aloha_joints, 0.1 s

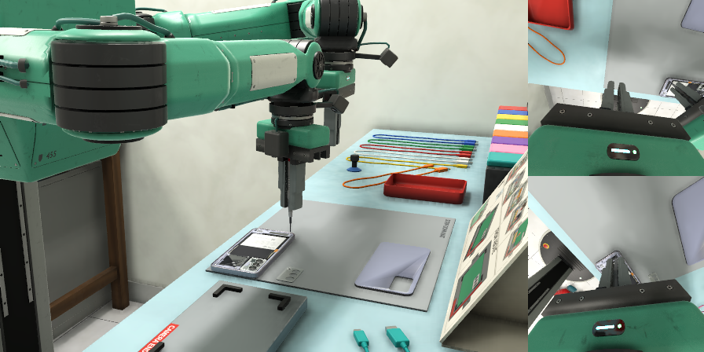R joints 90 16 -91 102 -91 89 -162, 509 29 63, 0 0 -100, 93 -38 0, 8. L joints 101 47 -94 114 98 -91 66, 521 199 131, -1 0 -100, -1 -100 0, 8. Torso joints 526. Base. Camera 807 -787 337, -38 89 -26, 92 39 0
[1.761, 0.820, -1.646, 1.986, 1.717, -1.582, 1.150, 0.08, 1.564, 0.278, -1.588, 1.784, -1.585, 1.549, -2.821, 0.08, 0.526, 0.000, 0.000, 0.000]

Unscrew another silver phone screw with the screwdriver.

[1.761, 0.821, -1.646, 1.988, 1.716, -1.581, 1.151, 0.08, 1.576, 0.278, -1.592, 1.783, -1.574, 1.547, -2.421, 0.00, 0.527, 0.000, 0.000, 0.000]
